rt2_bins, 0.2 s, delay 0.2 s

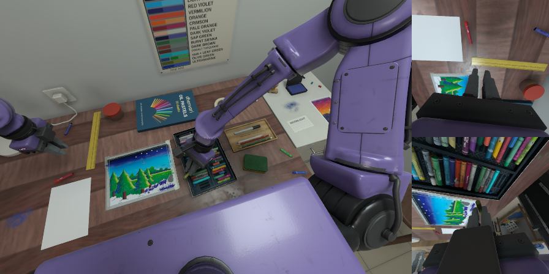R 289 -15 92, -23 40 -88, -86 -50 0, 9. L 475 403 143, 0 0 -100, 99 -15 0, 14. Base. Head -17 61. Camera 113 -19 636, 46 -14 -87, -29 -96 0

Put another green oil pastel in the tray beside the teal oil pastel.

0 128 128 128 128 128 128 236 128 128 128 128 128 128 216 128 128 108 128 128
